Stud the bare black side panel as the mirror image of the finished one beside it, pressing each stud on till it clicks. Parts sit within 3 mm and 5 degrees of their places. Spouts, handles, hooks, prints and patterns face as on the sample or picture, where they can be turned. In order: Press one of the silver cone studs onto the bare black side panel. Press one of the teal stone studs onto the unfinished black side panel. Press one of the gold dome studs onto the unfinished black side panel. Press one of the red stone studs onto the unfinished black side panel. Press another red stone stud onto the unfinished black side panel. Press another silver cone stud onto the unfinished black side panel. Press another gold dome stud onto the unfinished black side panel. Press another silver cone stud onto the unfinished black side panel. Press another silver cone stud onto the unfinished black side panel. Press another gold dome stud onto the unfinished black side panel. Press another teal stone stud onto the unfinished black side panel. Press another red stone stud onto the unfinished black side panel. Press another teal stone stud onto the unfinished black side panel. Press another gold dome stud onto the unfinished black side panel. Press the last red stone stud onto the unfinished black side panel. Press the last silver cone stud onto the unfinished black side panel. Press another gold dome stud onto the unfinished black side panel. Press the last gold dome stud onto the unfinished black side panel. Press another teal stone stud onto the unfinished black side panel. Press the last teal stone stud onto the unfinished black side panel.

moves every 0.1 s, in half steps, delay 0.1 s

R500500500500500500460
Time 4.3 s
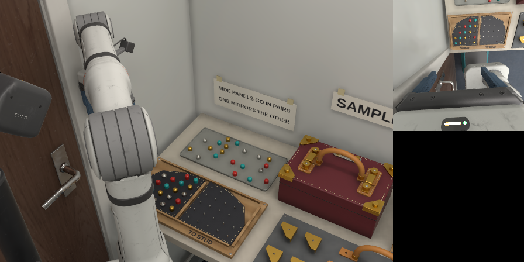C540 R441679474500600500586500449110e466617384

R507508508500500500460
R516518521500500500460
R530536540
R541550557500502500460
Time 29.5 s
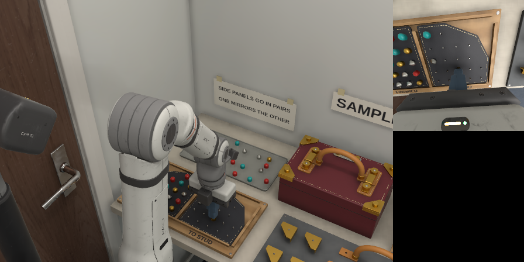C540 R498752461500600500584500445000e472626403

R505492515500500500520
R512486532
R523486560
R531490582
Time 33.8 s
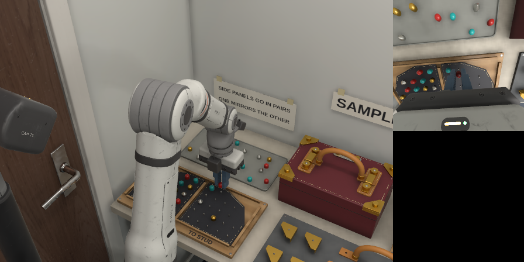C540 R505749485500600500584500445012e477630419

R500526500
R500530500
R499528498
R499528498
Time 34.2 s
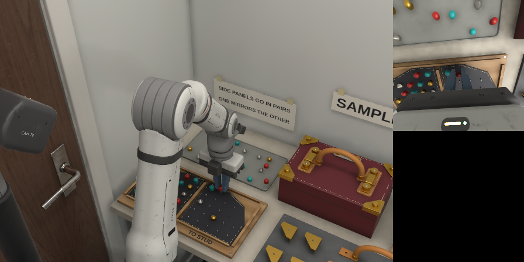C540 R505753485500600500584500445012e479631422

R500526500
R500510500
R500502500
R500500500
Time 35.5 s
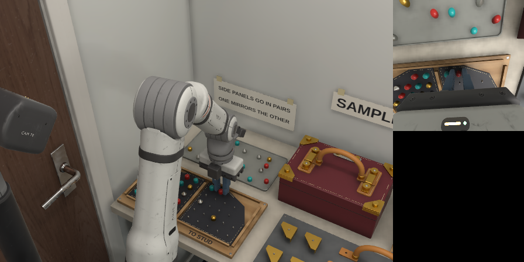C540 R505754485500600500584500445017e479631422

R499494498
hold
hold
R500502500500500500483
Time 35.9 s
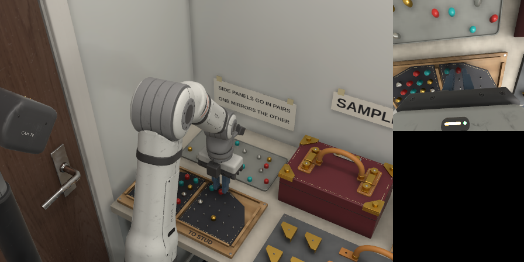C540 R504752484500600500584500445017e478630420

R500504500
R500508500
R500512500
R499520498
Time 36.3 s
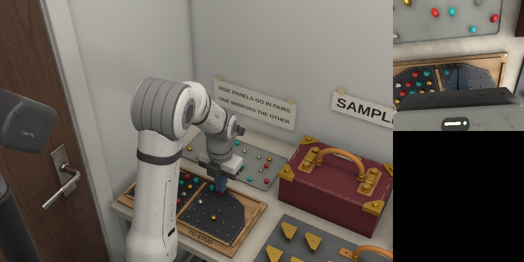C540 R504753484500600500584500445000e478631421

R499528498
R500528500
R500522500
R500508500
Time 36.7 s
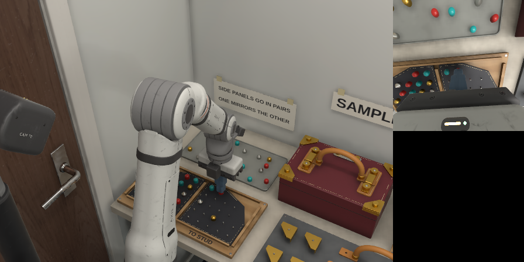C540 R504753484500600501584500445000e478631421

R500494500
R500492500
R499492498
hold
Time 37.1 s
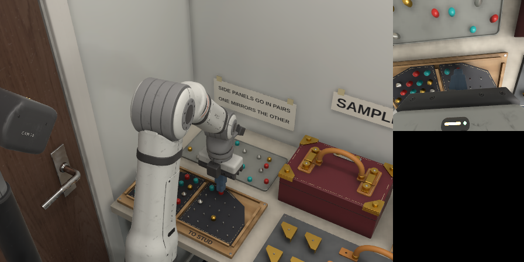C540 R504753484500600500584500445000e478631421

hold
R505492515500500500520
R511486531
R517486557
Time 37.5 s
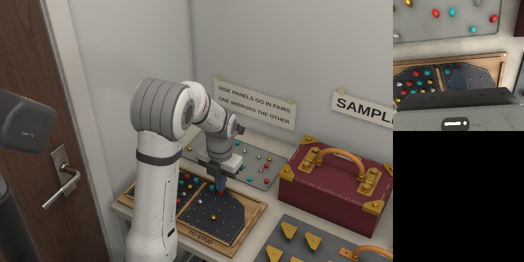C540 R504752485500600500584500445000e478631421

R523490578
R528498593
R529504594
R525510587
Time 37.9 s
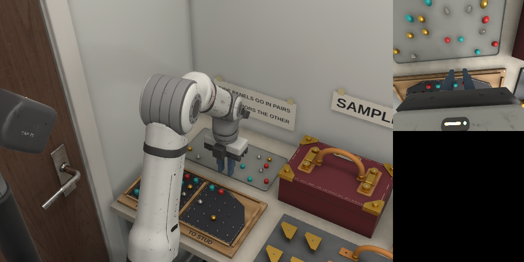C540 R509749500500600499584500445020e481635430

R520516572
R514520546
R508520525
R502514509
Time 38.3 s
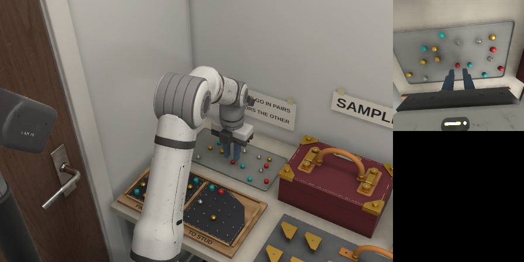C540 R514753515500600499584500445020e485643442

hold
hold
hold
R502510499
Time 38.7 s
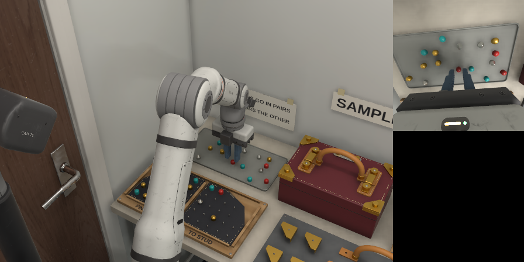C540 R514754516500600500584500445020e486644444

R502522499
R500524500
R500516500
R500506500
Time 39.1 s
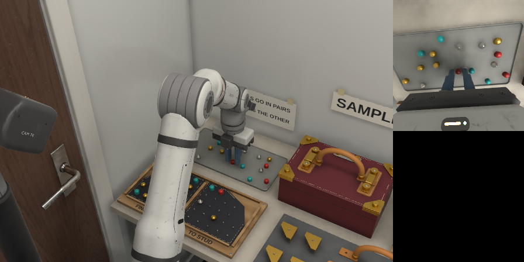C540 R514758516500600500584500445020e487645445

hold
hold
R500500500500500500480
hold
hold
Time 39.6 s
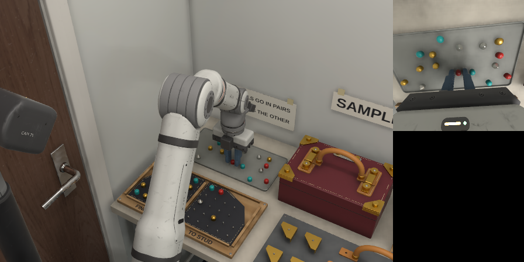C540 R514759516500600500584500445019e487645446

hold
hold
hold
R499488498
R499470498
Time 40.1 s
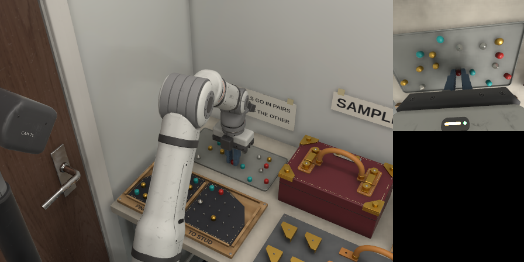C540 R514759516500600500584500445012e487645446

R491454484
R476448457
R459456432
R449474417
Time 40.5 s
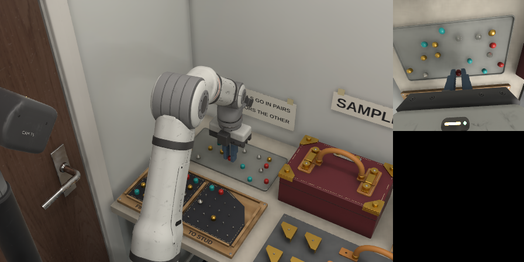C540 R511750510500600500584500445012e484640439

R447492411
R447498408
R446500407
R447500408
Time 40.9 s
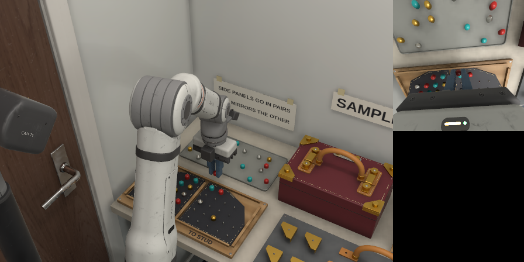C540 R499747491500600500584500445012e477632424

R448502413
R452502417
R461504433
R473506454
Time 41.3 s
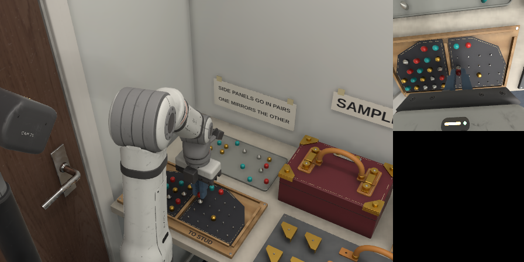C540 R489748474500600500584500445012e471626409

R486506475
R494502490
hold
hold
